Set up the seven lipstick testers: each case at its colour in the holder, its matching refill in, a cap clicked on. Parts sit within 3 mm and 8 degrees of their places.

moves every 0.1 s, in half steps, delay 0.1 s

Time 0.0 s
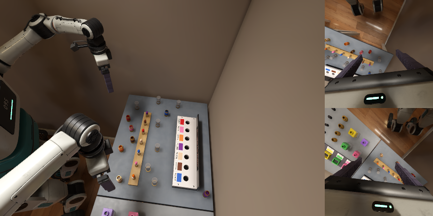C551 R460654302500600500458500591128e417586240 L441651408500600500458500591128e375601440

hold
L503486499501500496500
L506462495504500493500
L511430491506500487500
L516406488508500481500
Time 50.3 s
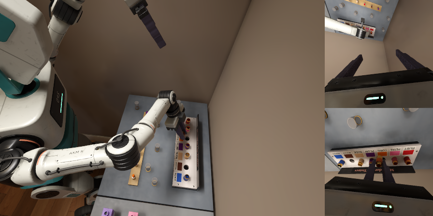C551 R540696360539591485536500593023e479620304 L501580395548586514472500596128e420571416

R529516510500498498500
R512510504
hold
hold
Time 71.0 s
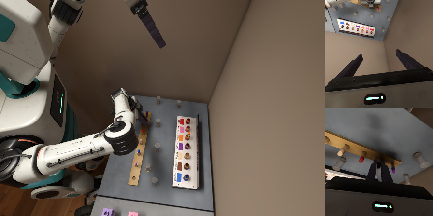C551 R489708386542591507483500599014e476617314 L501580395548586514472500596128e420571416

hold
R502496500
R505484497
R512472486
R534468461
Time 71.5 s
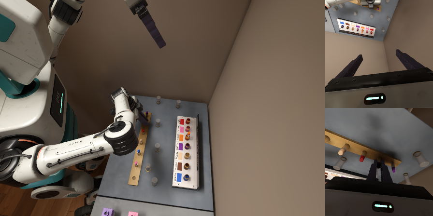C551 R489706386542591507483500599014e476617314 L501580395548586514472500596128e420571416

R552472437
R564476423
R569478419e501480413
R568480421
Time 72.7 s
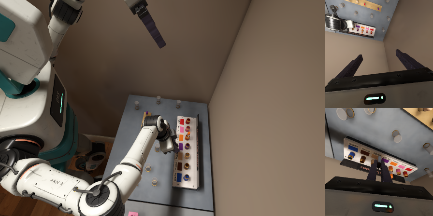C551 R529692338541591507483500598014e473612267 L501580395548586513472500596128e420571416

R554490435e488504472
R537500457
R520506477
R507508491
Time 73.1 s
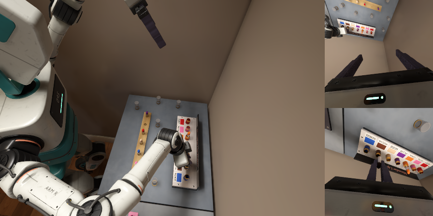C551 R541690325541591507483500598014e470612260 L501580395548586514472500596128e420571416

hold
R500500500
hold
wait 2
R500506502
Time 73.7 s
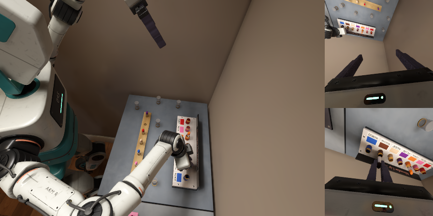C551 R542691324542591507483500599014e470613260 L501580395548586514472500596128e420571416

R499512504
R499518504
R500522502
R500522500
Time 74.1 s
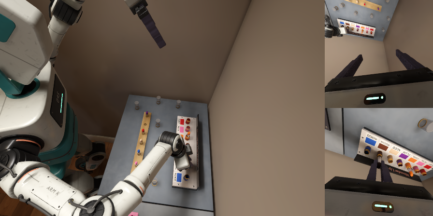C551 R542693324542591507483500599014e471614261 L501580395548586514472500596128e420571416

R500518500500500500515
R500512500
hold
hold
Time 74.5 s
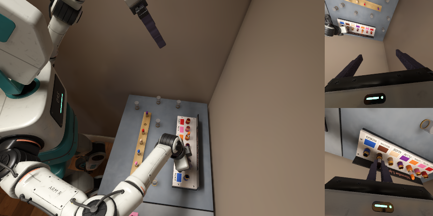C551 R542697324542591507483500599014e471616261 L501580395548586514472500596128e420571416

hold
hold
R500494500
R500476500
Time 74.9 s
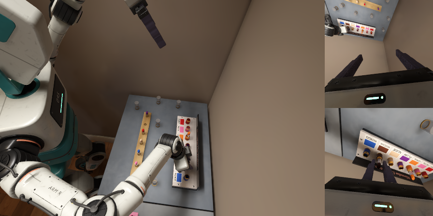C551 R542697324541591507483500599029e471616261 L501580395548586514472500596128e420571416

R498450500
R492426501500500502500
R482410501499500504500
R459422502499500504500
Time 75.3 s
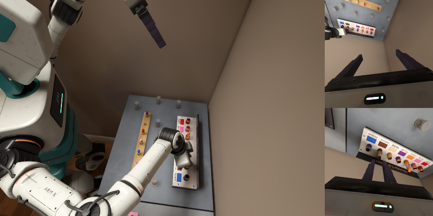C551 R541685324541591507483500599029e470612260 L501580395548586514472500596128e420571416

R433450502499500504500e477470476
R415486503499500504500e476480472
R402514503499500504500
R398526503499500504500
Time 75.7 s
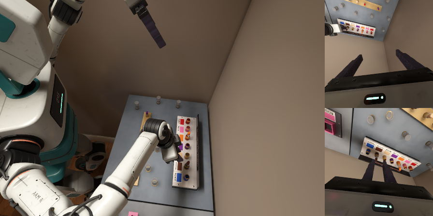C551 R525676325539592507483500598029e465606255 L501580395548587513472500596128e420571416

R398528503499500504500
R398528505499500506500
R400530505e493498491
R402536504499500504500e496498497
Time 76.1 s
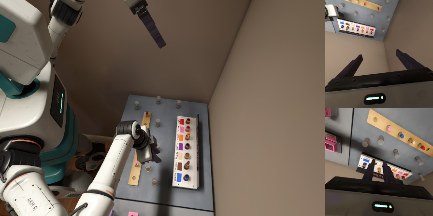C551 R503682326537593507483500598029e462607249 L501580395548587514472500596128e420571415

R406542504499500504500
R423550503499500506500
R443554502
R467548501
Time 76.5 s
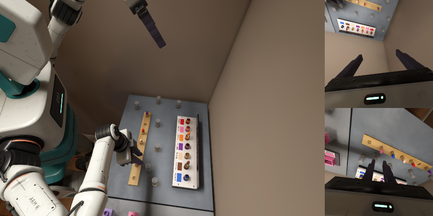C551 R484692326535594506483500599029e462608250 L501580395548587514472500596128e420571415

R488534502
R498518502
hold
hold
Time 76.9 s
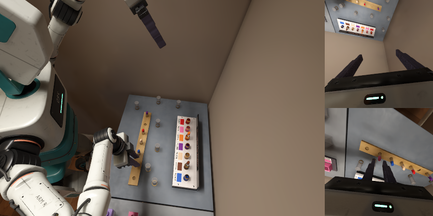C551 R481698327534594506483500599029e465611252 L501580395548586514472500596128e420571415

hold
R500510500
R500524500
R500536500
R500540500
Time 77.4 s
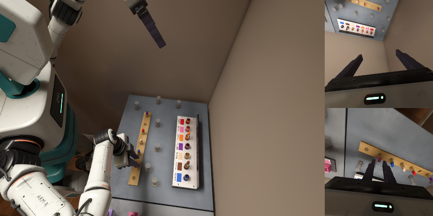C551 R481700327534594506483500599029e465613252 L501580395548586514472500596128e419571415

R502532500e509510509
R502520500
R500510500
hold
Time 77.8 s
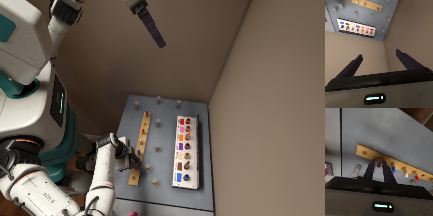C551 R482708327534594506483500599029e467615254 L501580395548586514472500596128e420571416

hold
R500500500500500500471
hold
hold
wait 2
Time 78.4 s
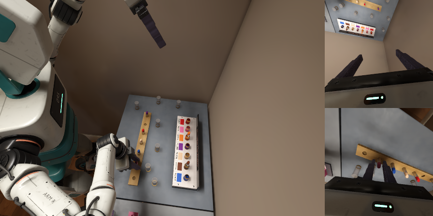C551 R482708327534594506483500599020e467616254 L501580395548586514472500596128e420571416

hold
R500496500
R502480502
R509462507
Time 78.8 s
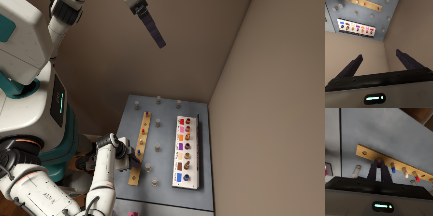C551 R482707327534594506483500599014e467616254 L501580395548586514472500596128e420571416

R535452525
R560450545
R578456558
R586466563e523480560
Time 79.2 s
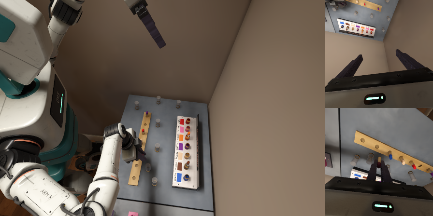C551 R491697334534594506483500599014e468611257 L501580395548586514472500596128e420571416

R587474566e525486564
R587478566e523494564
R587482564e522502568
R589484564e520506572
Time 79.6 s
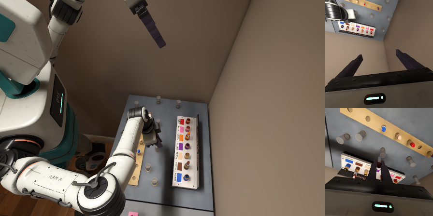C551 R510692348533594505483500599014e473608271 L501580395548586514472500596128e420571416

R589482566
R587484564
R589488564
R589492564
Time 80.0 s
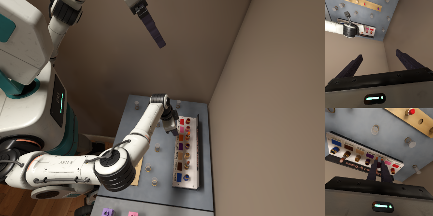C551 R529688362533594506483500599014e477610288 L501580395548586514472500596128e420571416

R584500559
R573508551
R548518533
R524524514
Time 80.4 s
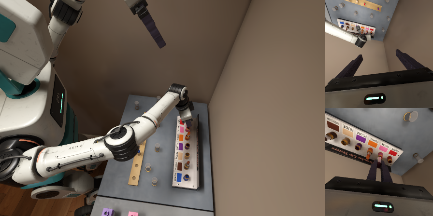C551 R546688375533594506483500599014e478617310 L501580395548586514472500596128e420571416

R510516501
R502506498
hold
hold
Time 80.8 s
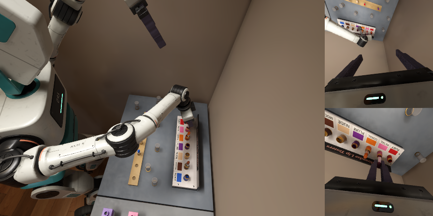C551 R548691376534594506483500599014e477621314 L501580395548586514472500596128e420571416

R500506500
R500512500
R500518500
R500522500
R500522500
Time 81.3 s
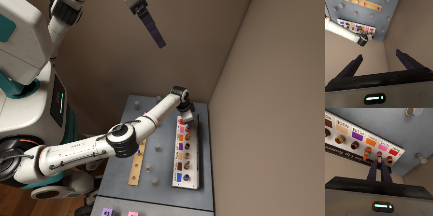C551 R548693376534594506483500599014e477622314 L501580395548586514472500596128e420571416

R500518500500500500515
R500510500
R500504500
hold
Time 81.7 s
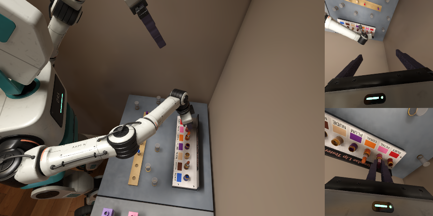C551 R548697376534594506483500599025e477624314 L501580395548586514472500596128e420571416

R500496500
R498476500500500498500
R496450499501500496500
R482424497501500492500
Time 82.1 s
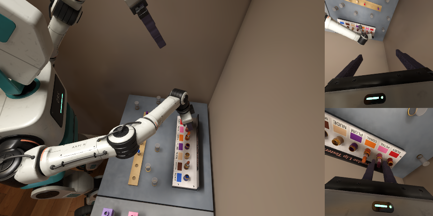C551 R547695376535594506483500599029e477623314 L501580395548587514472500596128e420571416

R462418496501500490500
R434452494501500490500
R410496494501500490500e496454447
R400522493501500492500e494464459
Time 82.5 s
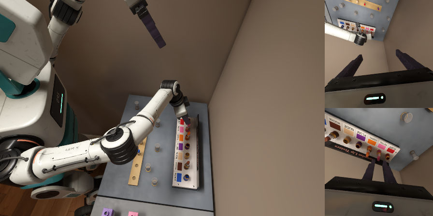C551 R539681375541591507483500599029e477611304 L500580395548586514472500596128e420571416

R396530492501500492500
R396532494501500492500
R396532494501500492500
R398532493501500492500
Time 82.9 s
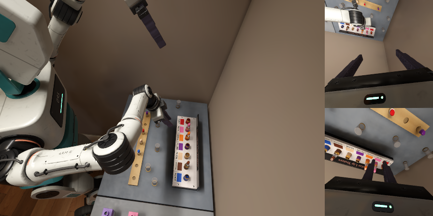C551 R520685374548588508483500599029e476604297 L501580395548587514472500596128e420571416

R400530493501500490500
R406530494501500492500
R418530496501500494500
R444528496501502496500
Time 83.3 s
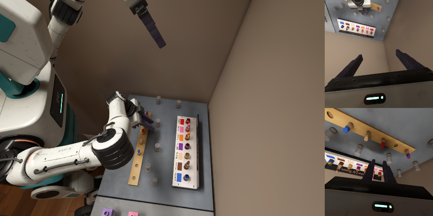C551 R495693372555583510483500598029e475603300 L501580395548587514472500596128e420571416

R470522498
R488512498500500500500
hold
hold
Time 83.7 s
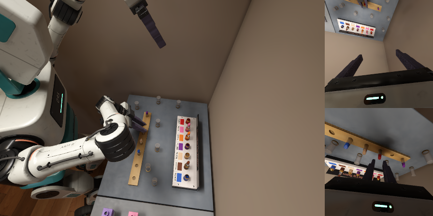C551 R487697371557582510483500599029e476606305 L501580395548587514472500596128e420571416

hold
R502512502
R502526502
R502536500
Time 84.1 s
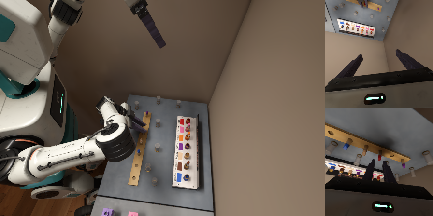C551 R487699372557582510483500599029e476606305 L501580395548586514472500596128e420571416

R500540500
R500532500
R500520500
R500510500
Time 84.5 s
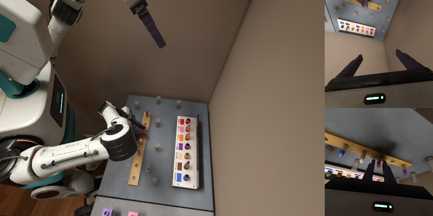C551 R487706372557582510483500599029e477611307 L501580395548586514472500596128e420571416

R500504500
hold
R500500500500500500471
hold
hold
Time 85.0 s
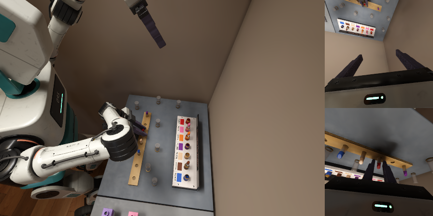C551 R487707372557582510483500599029e477612308 L501580395548586514472500596128e420571416

hold
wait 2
R500498500
R504486501
R514472504
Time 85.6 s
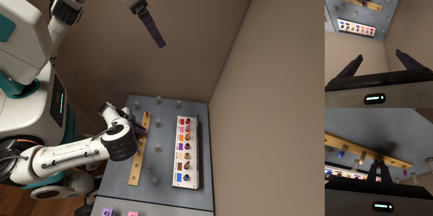C551 R487707372557582510483500599014e477612308 L501580395548586514472500596128e420571416

R543466511
R572468519
R589472524e498486490
R593474526
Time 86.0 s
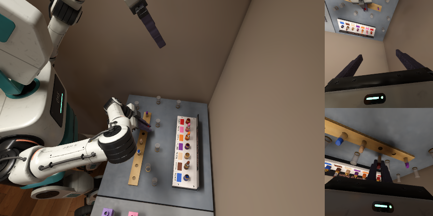C551 R494702373557582510483500599014e477609305 L500580395548586514472500596128e420571416

R593476526
R593478526
R595478526
R595478526
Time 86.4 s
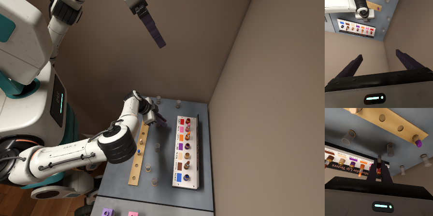C551 R517696380556582509483500599014e476609305 L501580395548586514472500596128e420571416

R595478526
R593480526
R585484525
R572490521
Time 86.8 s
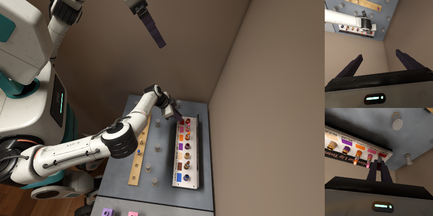C551 R538691385556582510483500599014e477613311 L501580395548586514472500596128e420571416

R549498513
R525506508
R510506503
hold
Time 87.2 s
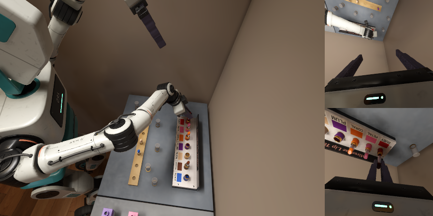C551 R549690388556582510483500599014e476619317 L501580395548586514472500596128e420571416

hold
hold
R500506500
R500512500
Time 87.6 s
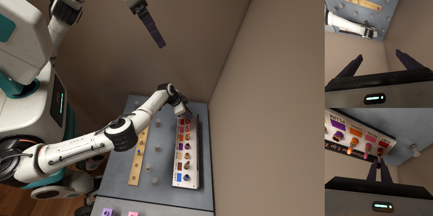C551 R549691389557582510483500599014e476619318 L501580395548586514472500596128e420571416

R500518502
R500522502
R500522500
R500518498500500500515
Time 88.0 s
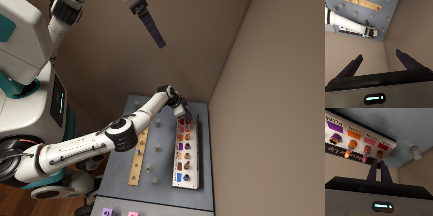C551 R549695389557582510483500599014e476621318 L501580395548586514472500596128e420571416

R500512500
R500504500
hold
hold
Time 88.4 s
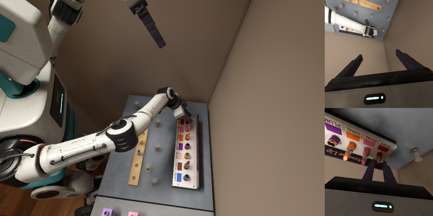C551 R549697389557582510483500599029e476622319 L501580395548586514472500596128e420571416

hold
R500496500
R498476500500502502500
R498452500499504504500
R494426501499506504500
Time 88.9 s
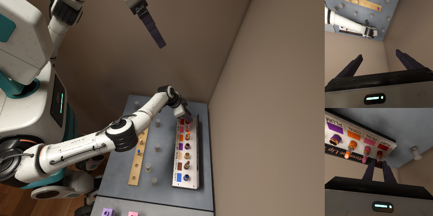C551 R549695389556582510484500599029e476621319 L501580395548587514472500596128e420571416

R483412504499508506500
R460422508499510506500
R435448514499510506500
R416484518499510506500
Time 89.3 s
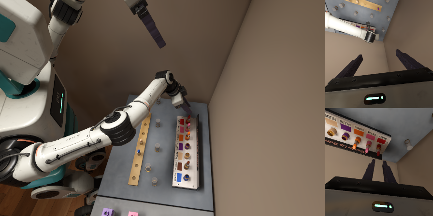C551 R543677390553585506490499600029e474612319 L501580395548586514472500596128e420571416

R406514520499510506500
R400528521499508508500
R400528519499508508500e489486519
R402526520501510508500e487486522
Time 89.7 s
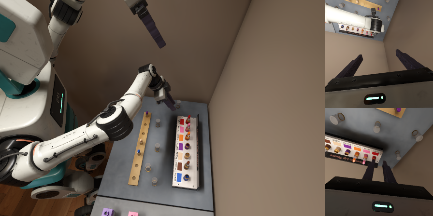C551 R522679394549587502497500600029e472607321 L501580395548587514472500596128e420571416

R402530522501510508500
R404534522499510506500
R408542521499508506500
R425550515499508508500
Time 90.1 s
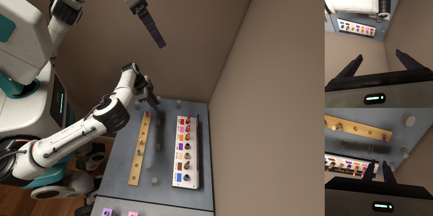C551 R503685398546589499504500600029e469606327 L501580395548587514472500596128e420571416

R446556510499508506500
R471548506
R490532502
R498518500502500502500
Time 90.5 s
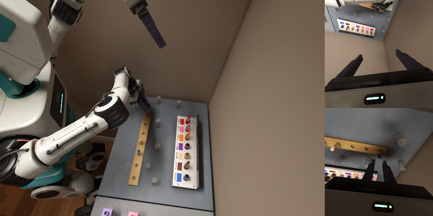C551 R491697401543590496509500600029e467610333 L501580395548587514472500596128e420571416

hold
R500500500
hold
hold
hold
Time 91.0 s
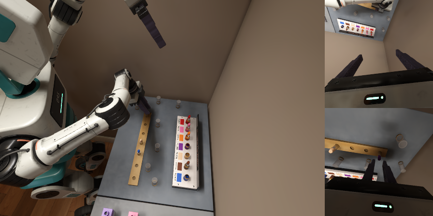C551 R490698401542591497509500600029e468612333 L501580395548586514472500596128e420571416

R500510500
R500524500
R500536500
R500540500
